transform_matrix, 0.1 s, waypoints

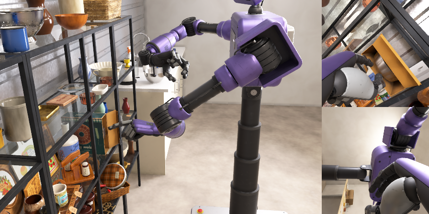R 437 -179 470, -36 85 -38, -89 -19 42, 39, tips 26 49 217, 42 115 219, 11 115 219, -17 70 116, -38 68 104. L 758 -10 84, 69 14 -71, -69 -14 -71, 1, tips 59 -112 190, 43 -210 205, 9 -70 112, -17 -66 102, -39 -66 96. Camera 266 1652 983, 14 -92 -36, -99 -15 -2
right matrix: -0.289 -0.887 -0.360 0.437 -0.485 -0.189 0.854 -0.179 -0.825 0.422 -0.376 0.470; gripper: 0.039; thumb: 0.026 0.049 0.217; index: 0.042 0.115 0.219; middle: 0.011 0.115 0.219; ring: -0.017 0.070 0.116; little: -0.038 0.068 0.104
left matrix: 0.197 -0.693 0.694 0.758 -0.980 -0.143 0.136 -0.010 0.005 -0.707 -0.707 0.084; gripper: 0.001; thumb: 0.059 -0.112 0.190; index: 0.043 -0.210 0.205; middle: 0.009 -0.070 0.112; ring: -0.017 -0.066 0.102; little: -0.039 -0.066 0.096

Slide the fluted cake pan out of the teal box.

right matrix: -0.288 -0.888 -0.358 0.437 -0.482 -0.188 0.856 -0.179 -0.827 0.419 -0.374 0.471; thumb: 0.026 0.048 0.217; little: -0.037 0.069 0.105
left matrix: 0.197 -0.700 0.686 0.758 -0.980 -0.142 0.137 -0.010 0.001 -0.700 -0.714 0.084; gripper: 0.033; thumb: 0.060 -0.085 0.205; index: 0.045 -0.226 0.194; middle: 0.009 -0.070 0.113; ring: -0.017 -0.066 0.104; little: -0.038 -0.065 0.096
